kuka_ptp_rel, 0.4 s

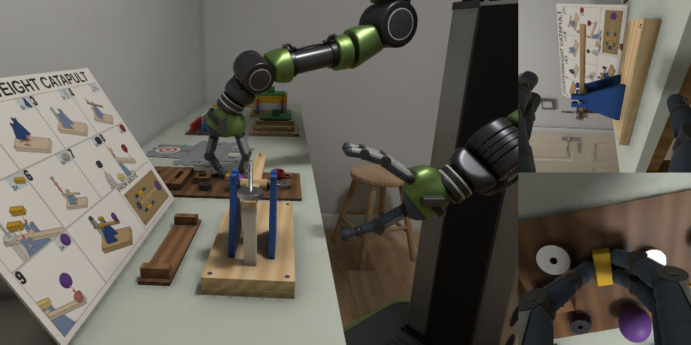R joints 17 -10 90 -22 -48 -142, 406 -346 784, -5 4 -100, -71 70 7, 14, tips 0 -17 146, 12 14 147, -12 14 147. L joints -26 -23 81 42 -15 -50, 394 7 838, 76 -64 -4, -3 2 -100, 126, tips 0 75 145, 12 -74 147, -12 -74 147. Torso joints 746. Base. Camera 868 399 1069, -56 -77 -31, -81 59 0

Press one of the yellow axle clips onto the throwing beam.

R: GRIP(0.0)
R: SET_thumb({thumb_x 0.0, thumb_y 43.6, thumb_z -31.5})
R: SET_index({index_x 0.0, index_y -33.8, index_z -22.2})
R: SET_middle({middle_x 0.0, middle_y -31.8, middle_z -21.0})
